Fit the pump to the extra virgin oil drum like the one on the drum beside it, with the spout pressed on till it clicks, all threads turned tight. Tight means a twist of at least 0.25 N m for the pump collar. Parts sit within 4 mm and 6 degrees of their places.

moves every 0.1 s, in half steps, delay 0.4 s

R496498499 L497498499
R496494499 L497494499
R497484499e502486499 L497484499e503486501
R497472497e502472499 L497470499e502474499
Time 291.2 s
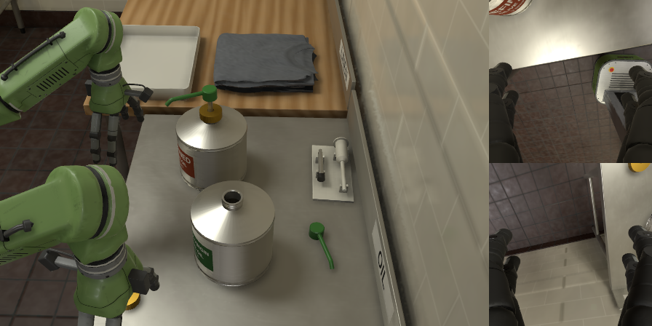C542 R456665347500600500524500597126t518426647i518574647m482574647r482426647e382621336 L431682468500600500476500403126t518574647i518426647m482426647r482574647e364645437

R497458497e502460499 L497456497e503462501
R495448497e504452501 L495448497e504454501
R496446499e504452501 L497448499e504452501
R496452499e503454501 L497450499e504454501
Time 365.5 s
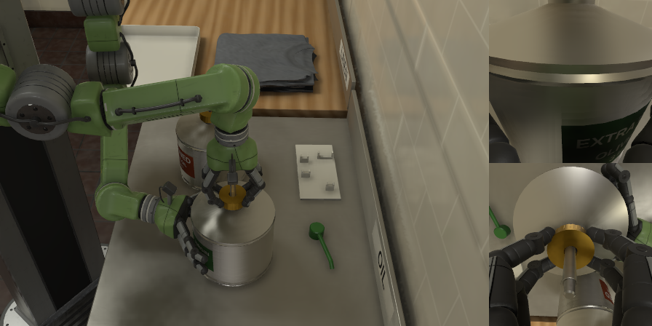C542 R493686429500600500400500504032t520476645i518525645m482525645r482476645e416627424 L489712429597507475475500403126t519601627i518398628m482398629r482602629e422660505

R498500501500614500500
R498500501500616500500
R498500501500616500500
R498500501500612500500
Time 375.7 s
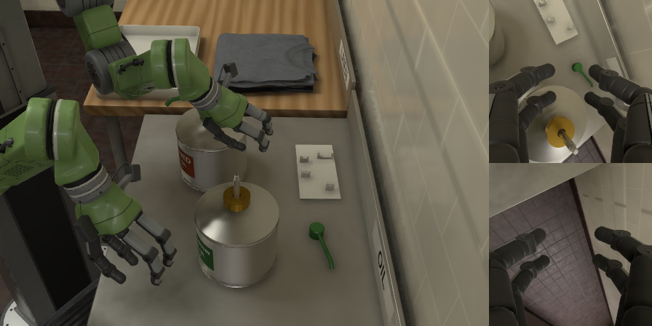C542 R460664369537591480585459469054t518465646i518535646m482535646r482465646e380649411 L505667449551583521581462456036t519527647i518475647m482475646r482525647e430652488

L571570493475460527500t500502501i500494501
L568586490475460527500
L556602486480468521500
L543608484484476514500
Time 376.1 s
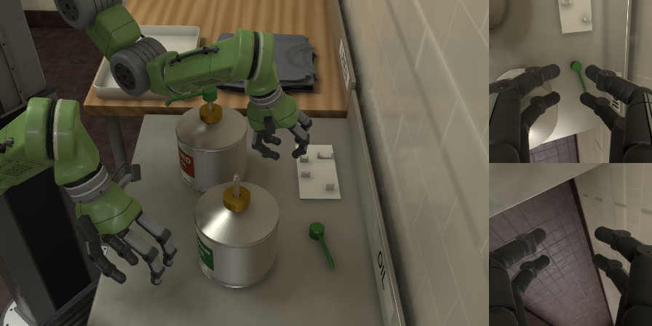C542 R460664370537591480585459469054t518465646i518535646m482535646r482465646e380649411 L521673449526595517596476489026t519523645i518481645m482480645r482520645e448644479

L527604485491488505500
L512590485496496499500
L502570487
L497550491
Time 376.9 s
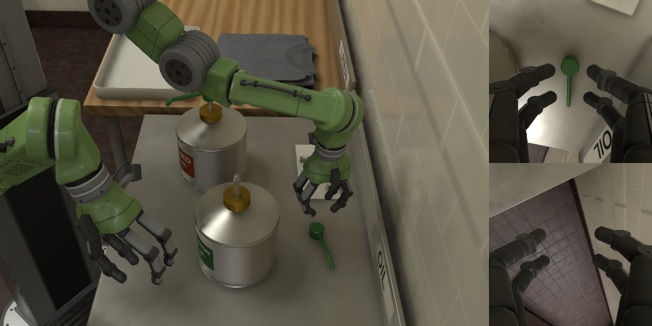C542 R460664370537591480585459469054t518465646i518535646m482535646r482465646e379649411 L540710444498600500597502525034t519525647i518475646m482475646r482525647e471639475

L496512499500502500500
L496528499
L497536499
L498538501499500498500
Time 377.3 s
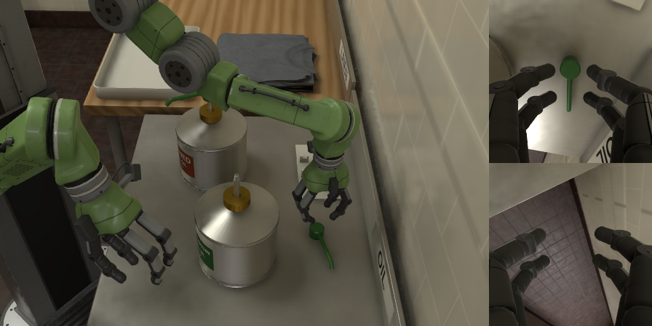C542 R460664370537591480585459469054t518465646i518535646m482535646r482465646e380649411 L540714443500600500597500525034t519525647i518475646m482475646r482525647e471639475

L498536501
L496532501
L498522501
L496516499
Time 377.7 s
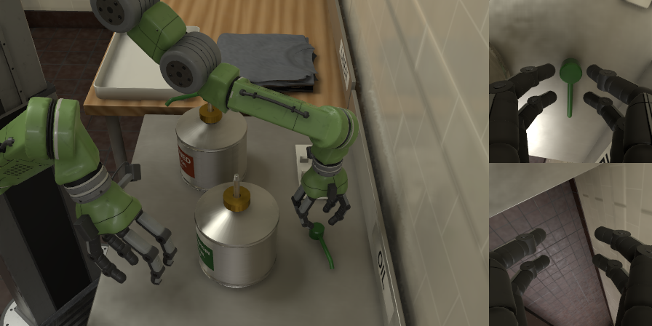C542 R460664370537591480585459469054t518465646i518535646m482535646r482465646e380649411 L540719443499600500597501524034t519525647i518475646m482475646r482525647e472639475

L498508501
L496502501
hold
hold
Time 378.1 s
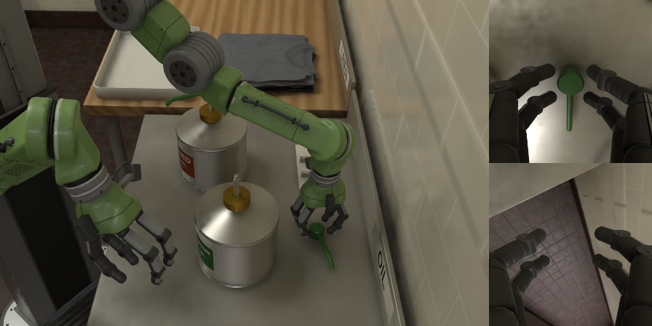C542 R460664370537591480585459469054t518465646i518535646m482535646r482465646e380649411 L540726443499600500597500524034t519525647i518475646m482475646r482525647e473638474

Lt500495500i500505500m500505500r500494500
Lt500489500i500511500m500511500r500489500
Lt500488500i500512500m500512500r500488500
Lt500495500i500505500m500505500r500498500
Lt500495498i500508497m500509497r500491497
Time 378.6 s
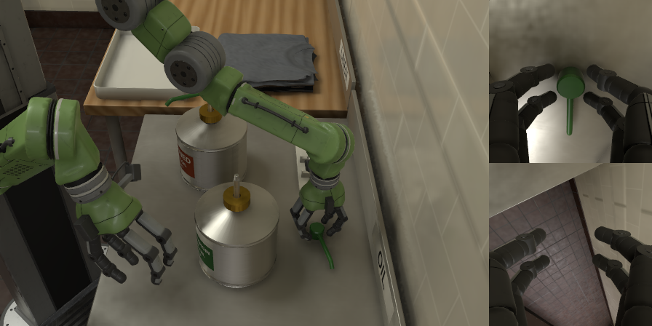C542 R460664370537591480585459469054t518465646i518535646m482535646r482465646e380649411 L540727443500600500597500524034t519525647i518475646m482475646r482525647e474638474

Lt500489495i500517493m500518492r500482492
Lt500482491i500525487m500526487r500472486
Lt500483492r500475487
L498486501i500522489
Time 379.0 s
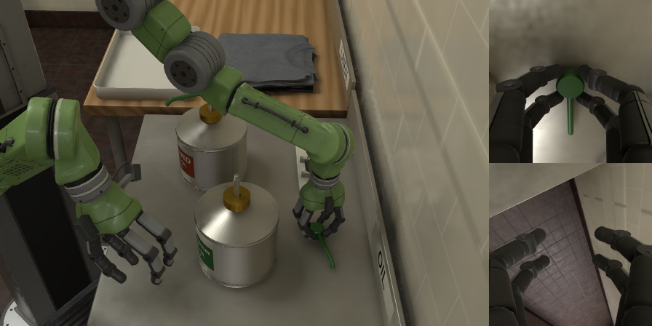C542 R460664370537591480585459469054t518465646i518535646m482535646r482465646e380649411 L540727443500600500597500524014t519515647i518484647m482485647r482515647e473638474

L498466501
L496436501500506500500t499486493
L494404500500514500500
L489382497500524500500
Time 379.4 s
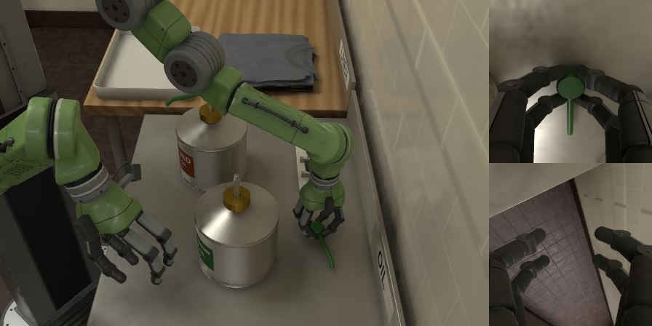C542 R460664370537591480585459469054t518465646i518535646m482535646r482465646e380649411 L540727443500600500597500524007t519511645i518488645m482489645r482512645e473638474

L481374494500532500500e485498501
L472372490501542502500e489496497
Re502502499 L460374488501550502500e487486494
L451384485501556502500
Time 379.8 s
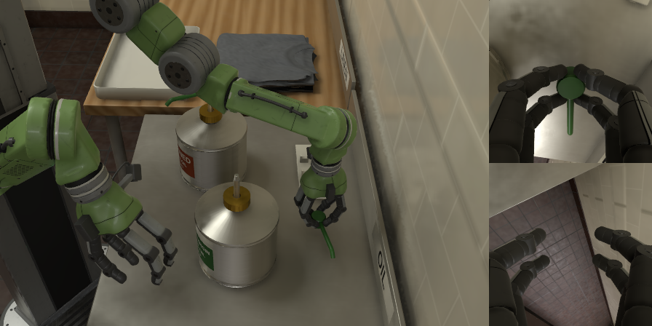C542 R460664370537591480585459469054t518465646i518535646m482535646r482465646e380649411 L539715443500600500598500520006t520511645i518488645m482489645r482512645e470640475

L443398481501558502500
L439412480503560501500
L434424480503560501500
L432438478501560502500
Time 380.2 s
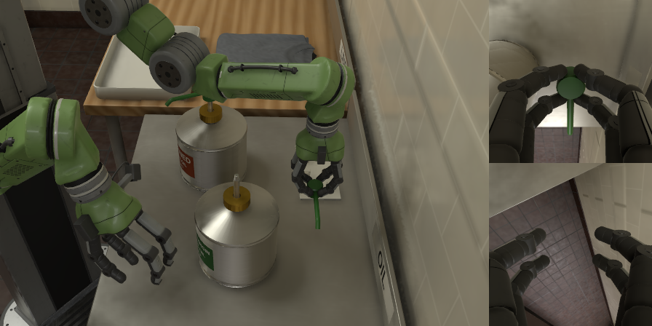C542 R460664370537591480585459469054t518465646i518535646m482535646r482465646e380649411 L534689441501600499600499491006t520511645i518488645m482489645r482512645e465640476

L429448477501560504500
L427458478501560504500
L425470478501560502500
L430482479501556502500
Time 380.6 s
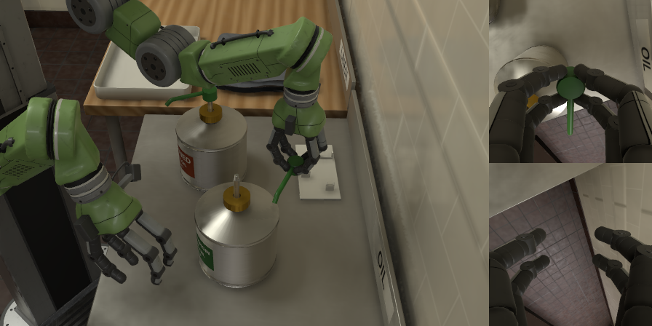C542 R460664370537591480585459469054t518465646i518535646m482535646r482465646e380649411 L522670437501600500587499450006t520511645i518488645m482489645r482512645e459635475

L437494481501548502500
L448502483501540502500
Re502502499 L460508488499530503500e477492508
L475508494499518503500
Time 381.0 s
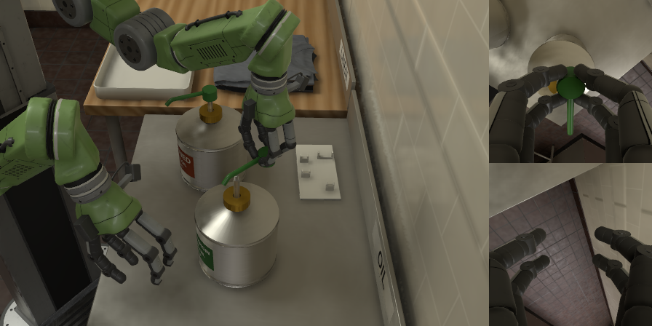C542 R460664370537591480585459469054t518465646i518535646m482535646r482465646e380649411 L507661432501600500558499418006t520511645i518488645m482489645r482512645e450627476

hold
L496500501500502500500
hold
hold
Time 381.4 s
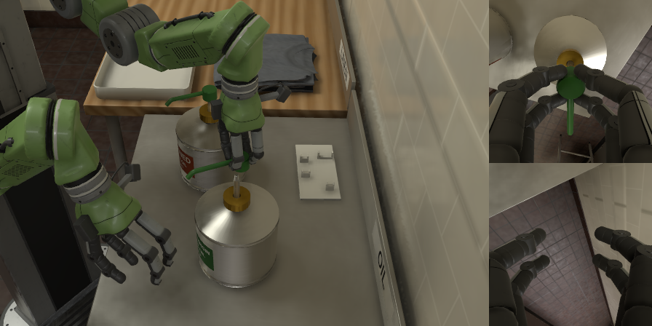C542 R460664370537591480585459469054t518465646i518535646m482535646r482465646e380649411 L496661428500600500531500405006t520511645i518488645m482489645r482512645e443625478

L498502501
L498506501
L500508500499502503500
L500510500t498487494i501521490m501522489r501476488
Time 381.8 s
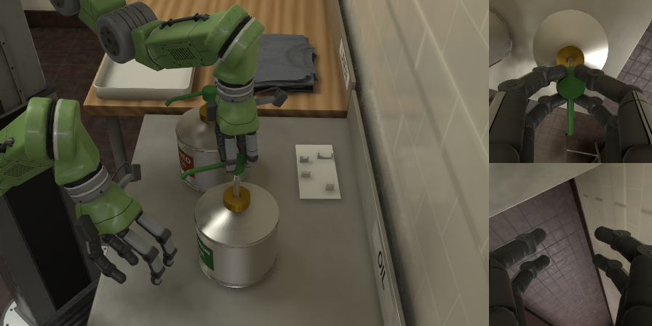C542 R460664370537591480585459469054t518465646i518535646m482535646r482465646e380649411 L495661428500600500527500404006t520511645i518488645m482489645r482512645e443625478

L498512501i501521490m501522489r501476488
Re502502499 L498510501i501521489m501522488r501476487e497502503
L498510501i501521489m501522488r501476487e497500503
L498510501500502500500t499486493i501521489m501522488r501476487
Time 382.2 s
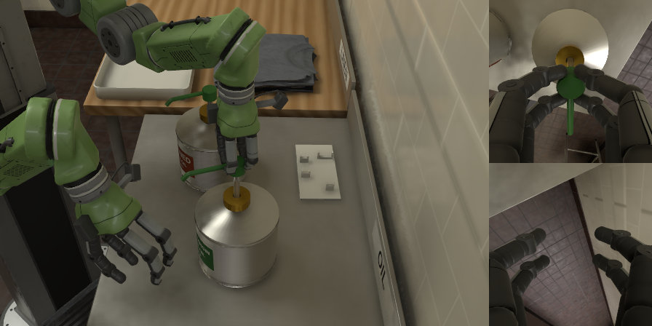C542 R460664370537591480585459469054t518465646i518535646m482535646r482465646e380649411 L495663427499600500526500404006t520511645i518488645m482489645r482512645e443626478

L497510503i501521490m501522489r501476488
L499510503i501521490m501522489r501476488
L499512503i501521490m501522489r501476488
L498510501i501521490m501522489r501476488
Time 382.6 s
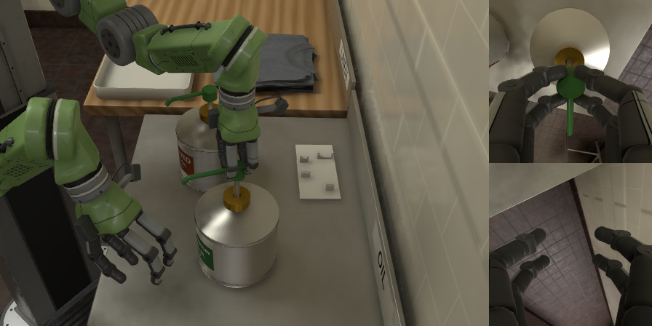C542 R460664370537591480585459469054t518465646i518535646m482535646r482465646e380650411 L495666427498600500526500404007t519511645i518489645m482489645r482511645e443626478

L496510501i502521490m502522489r501476488
L497514503i502521490m502522489r502476488
L497518503500500500500i502521490m502522489r502476488
L497520503i502521490m502522489r502476488
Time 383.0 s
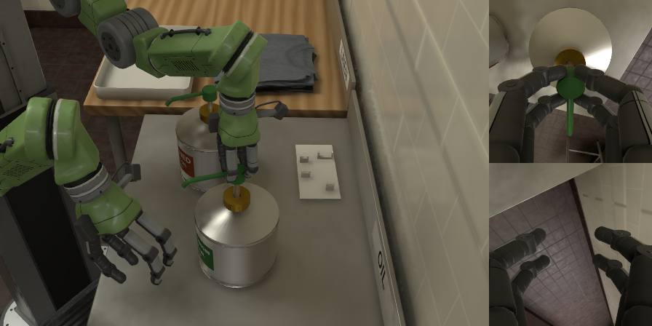C542 R460664370537591480585459469054t518465646i518535646m482535646r482465646e380650411 L495668428499600500526500403006t519511645i518488645m482489645r482511645e442628479

R500500500 L497520503i502521490m502522489r502476488
L497518503i502521490m502522489r502476488
L495518504i502521490m502522489r502476488
L496522506i502521490m502522489r502476488
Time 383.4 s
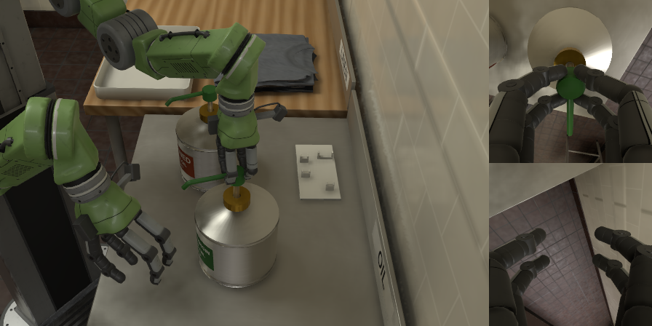C542 R460663370537591480585459469054t518465646i518535646m482535646r482465646e380650411 L495669428499600499526499403006t519511645i518488645m482489645r482511645e442629479

L496526506i502521490m502522489r502476488
L496528506i500522489
L494532506
L494536506
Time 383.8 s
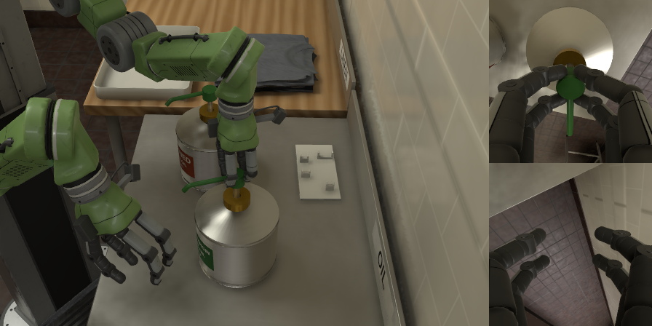C542 R460664370537591480585458469054t518465646i518535646m482535646r482465646e380650411 L495671428500600499526499403006t519511644i518489644m482489645r482511645e442631479

L494542508
L492546509
L502500499501500502500
L502498499503500503500
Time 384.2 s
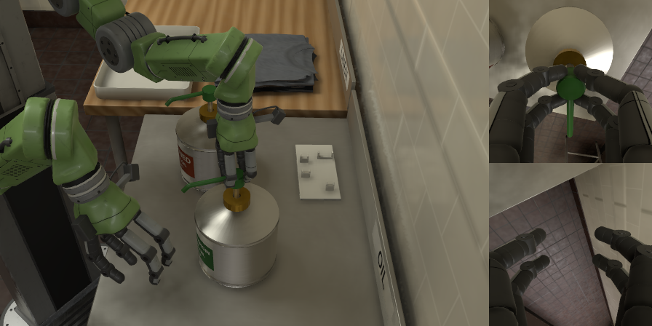C542 R460663370537591480585458469054t518465646i518535646m482535646r482465646e380650411 L495671428500600498526498403006t519511644i518489644m482490644r482511645e442631479

hold
hold
hold
hold
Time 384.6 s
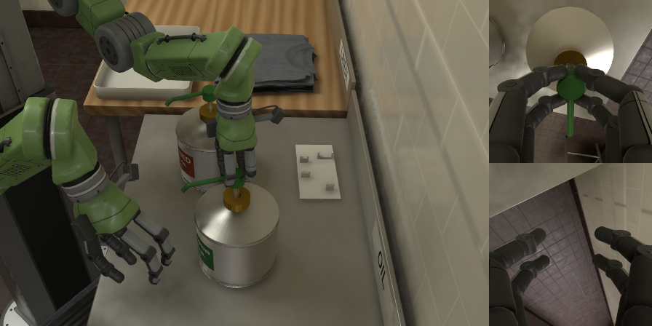C542 R460664370537591480585458469054t518465646i518535646m482535646r482465646e380650411 L495671428500600498526498403006t520511644i518489644m482490644r482511645e441631480

R498500501 L498498501
hold
hold
hold
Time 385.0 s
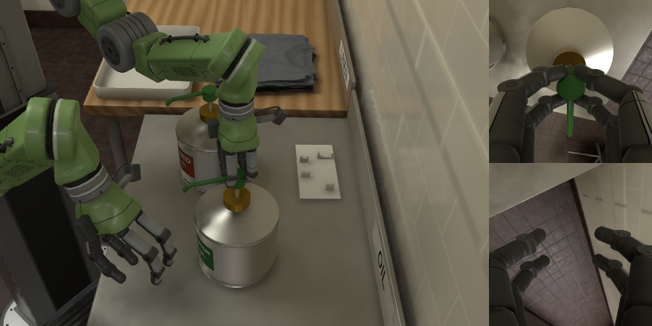C542 R460664370537591480585459469054t518465646i518535646m482535646r482465646e380650411 L495671428499600499526499403006t520511644i518489644m482490644r482511645e442631479

hold
Lt499493497i500511496m500512495r500488495
Lt500499500i500501500m500501500r500499500
Lt500501500i500499500m500499500r500501500
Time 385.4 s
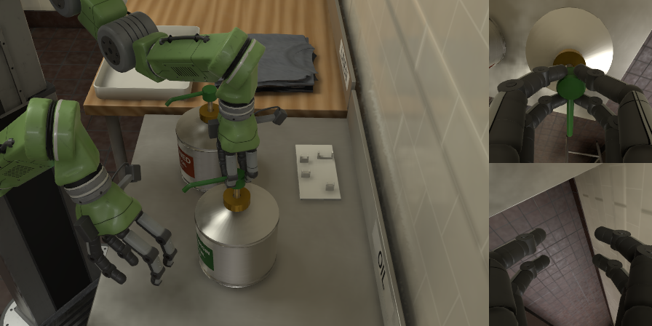C542 R460664369537591480585459469054t518465646i518535646m482535646r482465646e380650411 L495671428499600499526499403006t520511644i518489644m482490644r482511645e442630479

Lt500501500i500499500m500499500r500501500
Lt500502499i500498499m500498499r500501499
Lt499503500i500498500m500497500r500502500
Lt499510501i500491501m500490501r500510501
Lt498512502i500488502m500487502r500512501
Lt499511502i500487502m500487502r500511501
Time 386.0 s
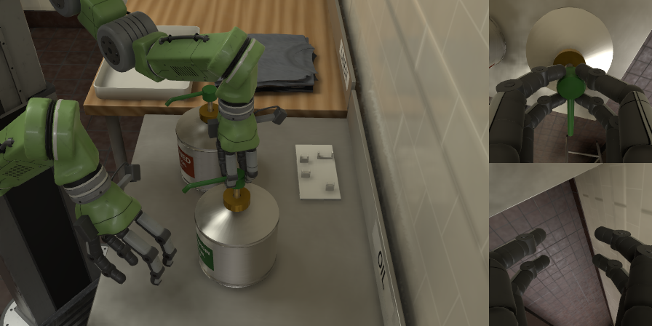C542 R460664370537591480585459469054t518465646i518535646m482535646r482465646e380650411 L495671428499600499526499403010t520512645i518487645m482488645r482513646e442630479

Lt499503501i500495501m500495501r500504500
L499492503i500500501
L497478503501500502500t500498500i500502500m500502500r500499500
L495454504499500498500
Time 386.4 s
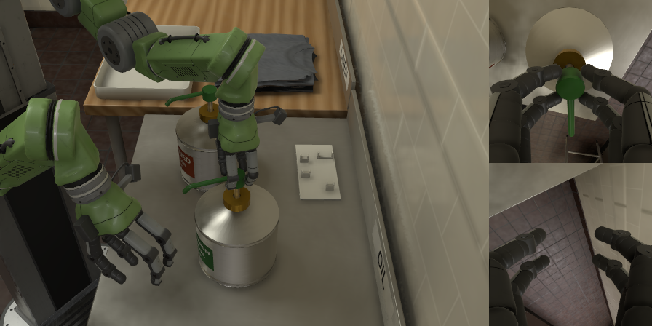C542 R460664369537591480585459469054t518465646i518535646m482535646r482465646e380650411 L495671427499600499526499403025t519521646i518480645m482480646r482520646e442630479

L492424507494500494500
L489412510484500484500
L485420513472500473500
L482438516466500467500
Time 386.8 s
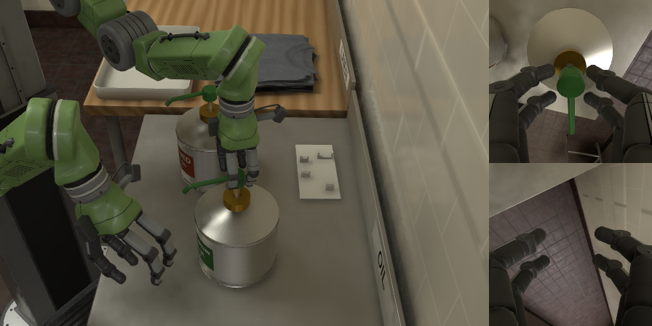C542 R460664369537591480585459469054t518465646i518535646m482535646r482465646e380650411 L495669428499600499526499403033t518524647i518475647m482475647r482525646e442629479

L481456519468500466500
L481468519474500473500
L481476519481500481500
L485484513487500487500
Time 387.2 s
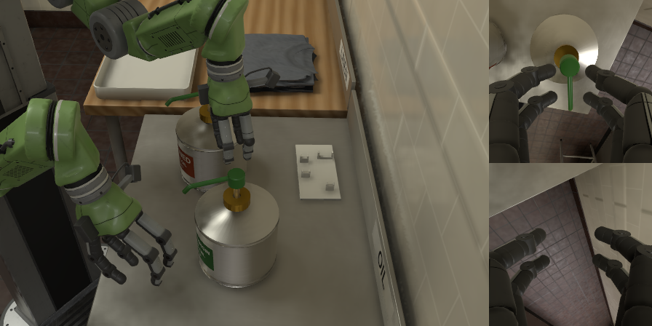C542 R460664369537591480585459469054t518465646i518535646m482535646r482465646e380650411 L493653429511599488525485404032t518524647i518476646m482476647r482524646e437626484

L492492507
hold
hold
hold
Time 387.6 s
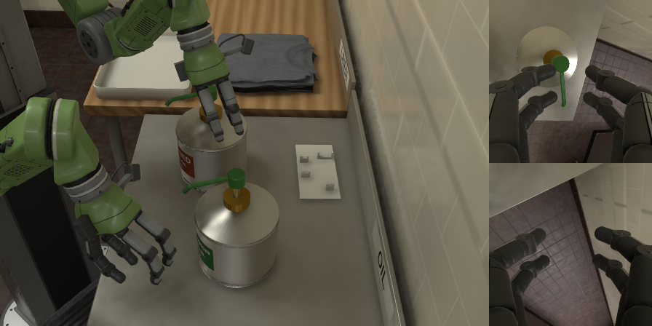C542 R460664370537591480585459469054t518465646i518535646m482535646r482465646e380650411 L490645432530590469519462410032t518524647i518476646m482476647r482524646e427636493

hold
hold
L498500501
L499502503
hold
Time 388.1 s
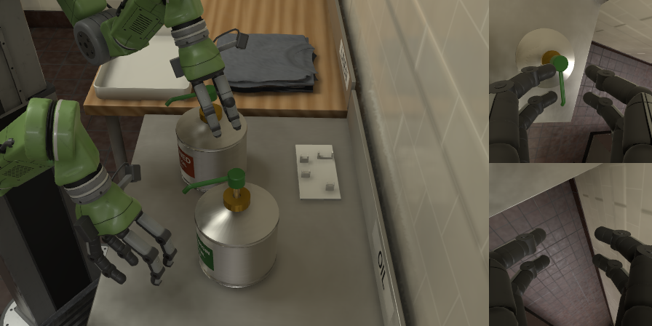C542 R460664370537591480585459469054t518465646i518535646m482535646r482465646e380650411 L489644433533588467518460410032t518524647i518476646m482476647r482524646e425637495

hold
hold
hold
hold
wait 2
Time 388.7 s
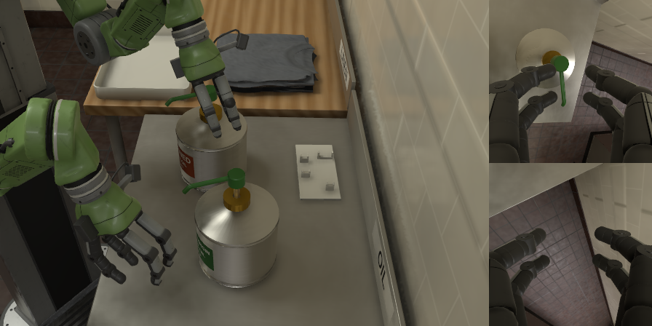C542 R460664369537591480585459469054t518465646i518535646m482535646r482465646e380650411 L489644433533589467518460410032t518524647i518476646m482476647r482524646e425637495

hold
hold
hold
hold
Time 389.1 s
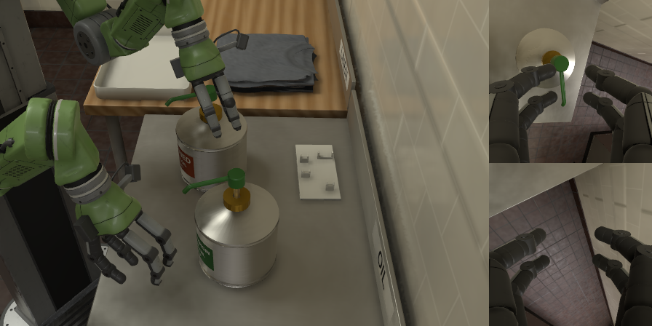C542 R460664370537591480585459469054t518465646i518535646m482535646r482465646e380650411 L489644433533589467518460410032t518524647i518476646m482476647r482524646e425637495

hold
hold
hold
hold
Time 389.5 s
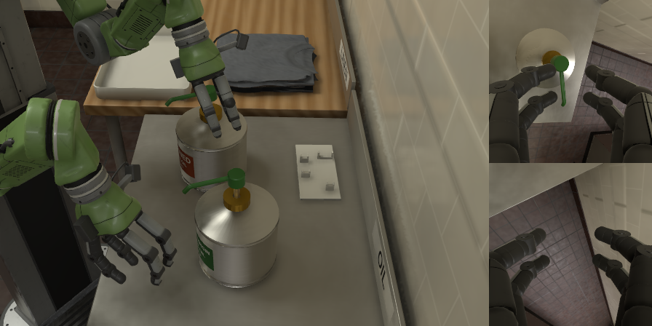C542 R460664369537591480585459469054t518465646i518535646m482535646r482465646e380650411 L489644433533589467518460410032t518524647i518476646m482476647r482524646e425637495

done
